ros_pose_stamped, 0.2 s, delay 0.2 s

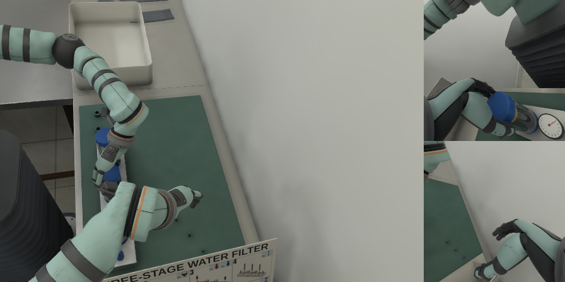R 537 -280 361, 0 0 -100, 89 46 0, 66, tips 13 0 105, 18 79 105, 3 78 105. L 402 -73 188, 0 1 -100, 66 76 1, 64, tips 15 -1 105, 18 -77 105, 4 -77 105. Base. Camera 462 -525 985, 25 53 -81, 96 -24 14
right_pose: {position: {x: 0.5368, y: -0.2800, z: 0.3605}, orientation: {x: -0.522, y: -0.853, z: -0.001, w: 0.002}}
right_gripper: {position: 0.0662}
right_thumb: {thumb_x: 0.0125, thumb_y: -0.0001, thumb_z: 0.1045}
right_index: {index_x: 0.0179, index_y: 0.0790, index_z: 0.1054}
right_middle: {middle_x: 0.0034, middle_y: 0.0784, middle_z: 0.1052}
left_pose: {position: {x: 0.4023, y: -0.0727, z: 0.1880}, orientation: {x: -0.350, y: -0.937, z: -0.005, w: 0.001}}
left_gripper: {position: 0.0641}
left_thumb: {thumb_x: 0.0147, thumb_y: -0.0006, thumb_z: 0.1046}
left_index: {index_x: 0.0183, index_y: -0.0773, index_z: 0.1054}
left_middle: {middle_x: 0.0036, middle_y: -0.0773, middle_z: 0.1053}
base: {forward: 0.0000, left: 0.0000, turn_left: 0.000}

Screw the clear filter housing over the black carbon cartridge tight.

right_pose: {position: {x: 0.5363, y: -0.2804, z: 0.3607}, orientation: {x: -0.522, y: -0.853, z: -0.001, w: 0.001}}
right_gripper: {position: 0.0665}
right_thumb: {thumb_x: 0.0126, thumb_y: -0.0009, thumb_z: 0.1044}
right_index: {index_x: 0.0179, index_y: 0.0792, index_z: 0.1053}
right_middle: {middle_x: 0.0033, middle_y: 0.0790, middle_z: 0.1052}
left_pose: {position: {x: 0.4014, y: -0.0729, z: 0.1877}, orientation: {x: 0.052, y: -0.999, z: -0.003, w: 0.004}}
left_gripper: {position: 0.0651}
left_thumb: {thumb_x: 0.0131, thumb_y: 0.0005, thumb_z: 0.1046}
left_index: {index_x: 0.0183, index_y: -0.0779, index_z: 0.1054}
left_middle: {middle_x: 0.0036, middle_y: -0.0781, middle_z: 0.1053}
